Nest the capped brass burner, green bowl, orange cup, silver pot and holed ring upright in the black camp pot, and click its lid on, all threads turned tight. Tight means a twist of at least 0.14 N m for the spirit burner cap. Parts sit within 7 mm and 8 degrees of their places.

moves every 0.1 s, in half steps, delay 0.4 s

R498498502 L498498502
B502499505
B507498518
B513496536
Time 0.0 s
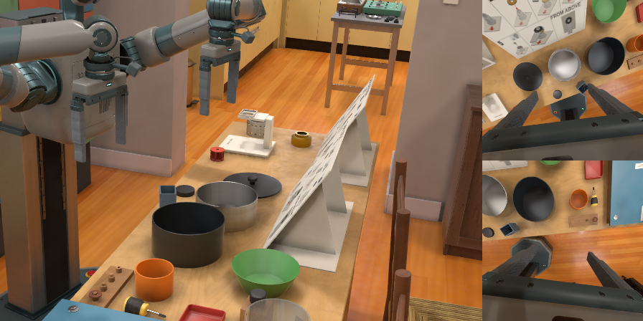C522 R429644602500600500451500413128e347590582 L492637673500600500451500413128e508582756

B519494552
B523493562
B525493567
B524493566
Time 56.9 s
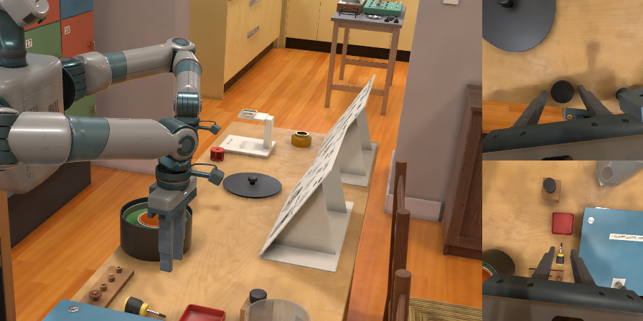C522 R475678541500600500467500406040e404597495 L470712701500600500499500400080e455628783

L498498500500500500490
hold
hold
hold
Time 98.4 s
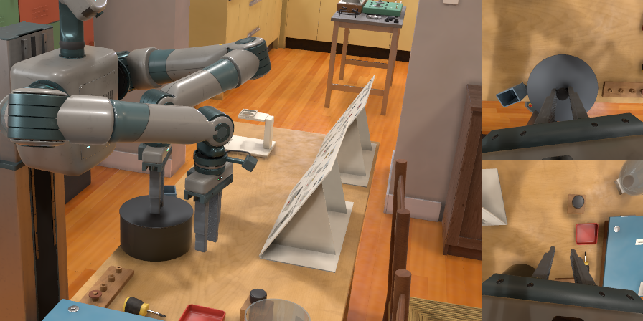C522 R492678562500600500457500410040e416597524 L458689622500600500490500400029e511604687

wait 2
L498514504
L498510504
L498502504
L498494504
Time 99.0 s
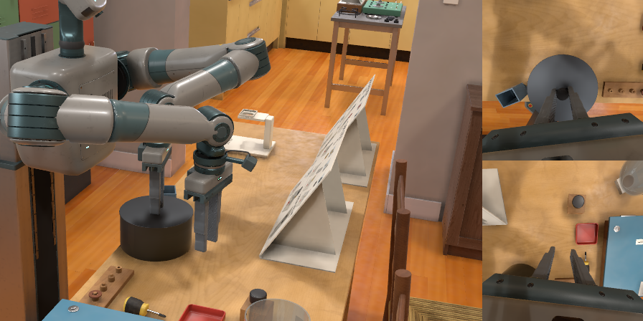C522 R492679563500600500457500410040e417597524 L458689622500600500491500400029e511604686

hold
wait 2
L498494504500500500517
hold
hold
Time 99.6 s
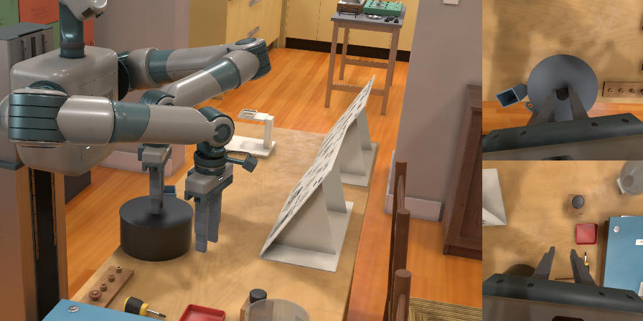C522 R492679562500600500457500410040e416597524 L458689622500600500491500400029e511604687

hold
L500496502
L500480502
L500456502500500500514e494470508
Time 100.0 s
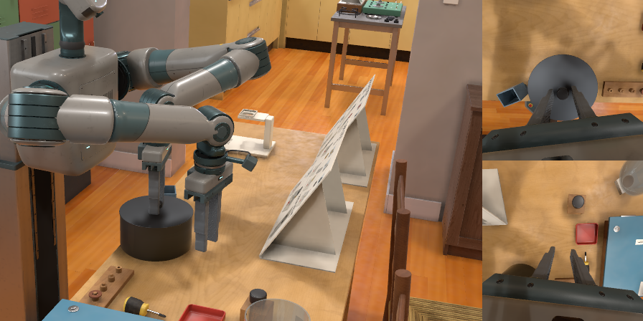C522 R492678563500600500457500410040e416597524 L458688623500600500490500400046e511604687

L500424506
L502402510500500500521
L511394530
L521400551500500500510
L534416575
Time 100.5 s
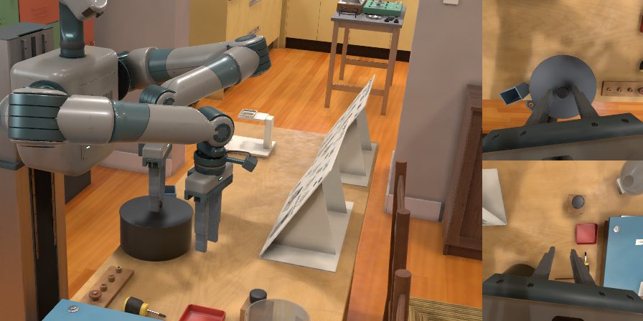C522 R492679562500600500457500410040e416597524 L458685623500600500490500400060e510603687

L540432593500500500508
L545448601e525478613
L543458597
L530472571
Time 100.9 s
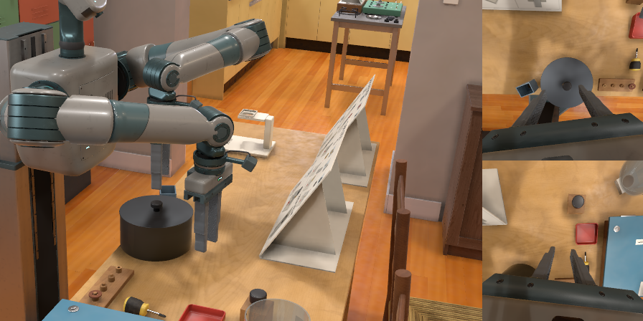C522 R492679562500600500457501410040e416597524 L460669627500600500491500400082e510593694

hold
L504494518
hold
L500498502
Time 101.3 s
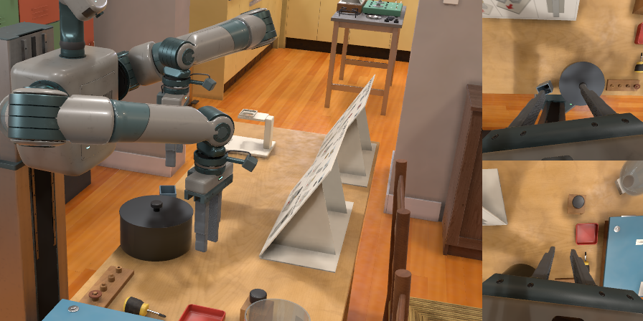C522 R492678563500600500457500410040e416597524 L468661642500600499491499400090e514589711

hold
hold
hold
hold
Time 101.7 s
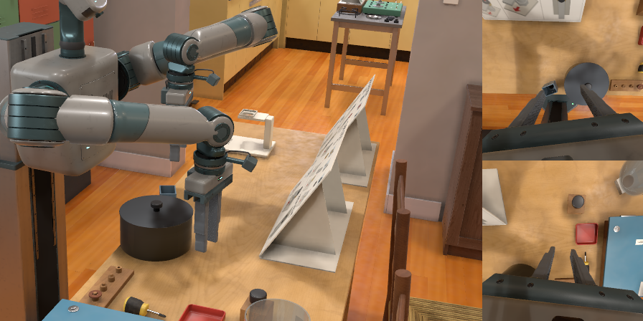C522 R492679562500600500457500410040e416597524 L469660645500600500490500400090e515588716

hold
hold
hold
hold
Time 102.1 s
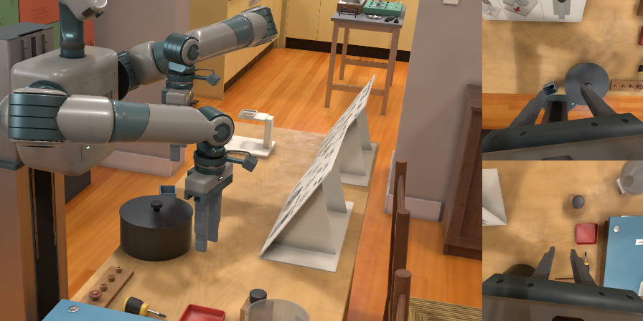C522 R492679563500600500457500410040e416597524 L469659645500600500491500400090e515588716

hold
hold
hold
hold
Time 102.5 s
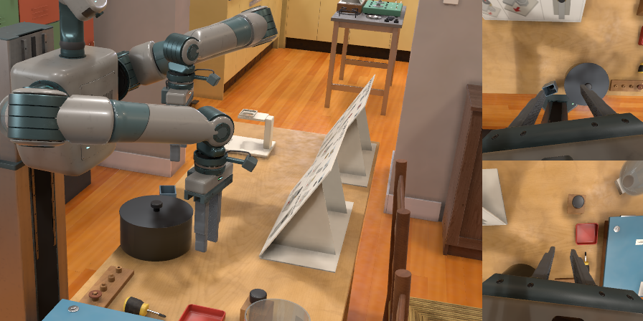C522 R492679562500600500457500410040e416597524 L469659645500600500491500400090e515588716

hold
hold
hold
hold
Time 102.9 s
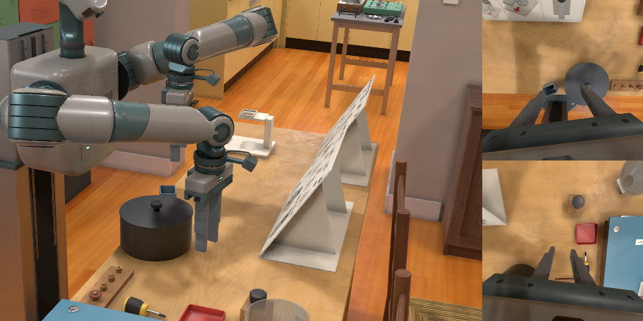C522 R492679562500600500457500410040e416597524 L469659645500600500491500400090e515588716

done
